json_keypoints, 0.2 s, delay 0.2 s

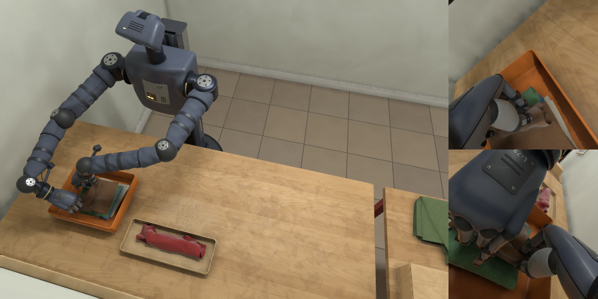R 656 -159 56, -1 8 -100, -10 99 8, 0, tips 15 36 126, 22 51 126, 4 49 127, -12 47 121, -28 49 109. L 545 -169 56, -1 14 -99, -10 99 14, 1, tips 15 -32 125, 20 -48 125, 4 -48 126, -13 -47 122, -28 -90 109. Base. Camera 878 597 1219, -50 -18 -85, -32 95 -1
{"right": {"points": [656.6, -168.6, 175.5, 656.7, -168.8, 55.1, 654.7, -149.0, 56.7], "thumb": [15.3, 35.8, 125.7], "index": [22.0, 50.8, 125.8], "middle": [3.5, 49.4, 126.6], "ring": [-12.3, 46.6, 121.2], "little": [-27.9, 48.9, 109.3]}, "left": {"points": [546.6, -185.9, 174.8, 543.7, -159.2, 57.4, 545.9, -179.7, 54.5], "thumb": [14.6, -32.0, 125.1], "index": [20.1, -47.8, 124.7], "middle": [4.3, -47.7, 126.1], "ring": [-12.6, -47.0, 121.5], "little": [-28.1, -90.4, 108.8]}, "base": [0.0, 0.0, 0.000]}

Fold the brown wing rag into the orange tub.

{"right": {"points": [657.3, -178.0, 175.0, 657.6, -179.2, 54.6, 655.5, -159.3, 56.1], "thumb": [16.4, 56.0, 118.8], "index": [20.1, 39.1, 121.9], "middle": [4.9, 43.5, 123.4], "ring": [-12.3, 46.5, 121.1], "little": [-27.7, 49.4, 109.3]}, "left": {"points": [547.3, -195.5, 174.9, 544.8, -170.7, 57.1, 546.8, -190.5, 54.6], "thumb": [16.1, -51.2, 118.9], "index": [19.9, -42.5, 122.1], "middle": [4.7, -42.3, 123.4], "ring": [-12.6, -46.5, 121.3], "little": [-27.6, -90.5, 108.9]}, "base": [0.3, 0.0, 0.000]}
